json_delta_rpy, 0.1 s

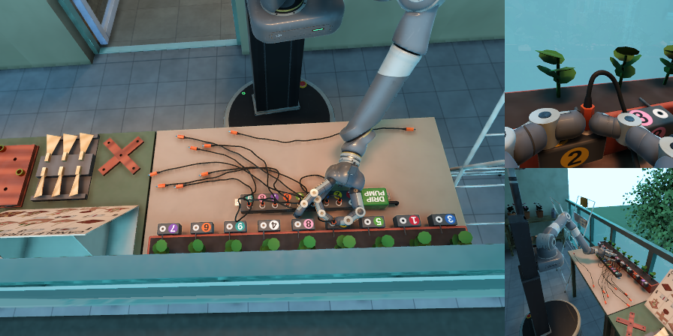R 741 24 96, 88 -46 -15, -46 -89 3, 2, tips 0 -15 159, 30 98 175, 0 10 162, -30 99 174. Base. Camera 961 -172 1009, -42 0 -91, 13 99 -7

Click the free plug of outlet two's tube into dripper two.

{"arm": {"position": {"x": 0.1, "y": 0.0, "z": 1.5}, "grip": 0.06, "thumb": {"thumb_x": 0.0, "thumb_y": -5.1, "thumb_z": 1.0}, "middle": {"middle_x": 0.0, "middle_y": 7.1, "middle_z": 1.9}, "ring": {"ring_x": 0.0, "ring_y": 6.0, "ring_z": -4.1}}}
